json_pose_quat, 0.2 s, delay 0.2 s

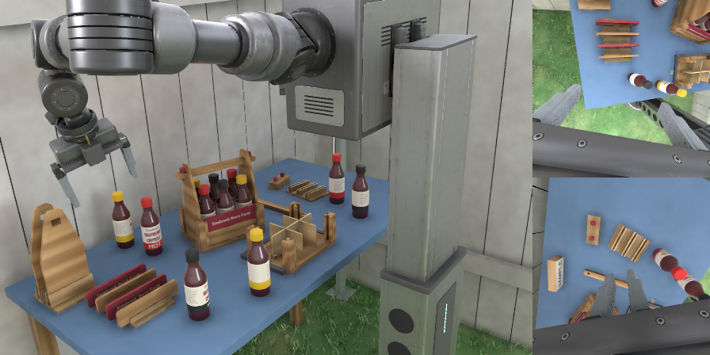R 501 -339 282, 0 0 -100, -84 -55 0, 18. L 304 522 376, 12 -28 -95, -28 -93 24, 110. Base. Camera -541 1003 741, 62 -69 -37, -76 -65 -5
{"right": {"position": [0.501, -0.339, 0.282], "rotation": [0.001, 0.880, -0.476, -0.002], "gripper": 0.018}, "left": {"position": [0.304, 0.522, 0.376], "rotation": [0.131, 0.979, -0.131, 0.081], "gripper": 0.110}, "base": [0.000, 0.000, 0.000]}

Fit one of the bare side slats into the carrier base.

{"right": {"position": [0.501, -0.340, 0.282]}, "left": {"position": [0.320, 0.468, 0.300], "rotation": [0.147, 0.941, -0.292, 0.082]}}
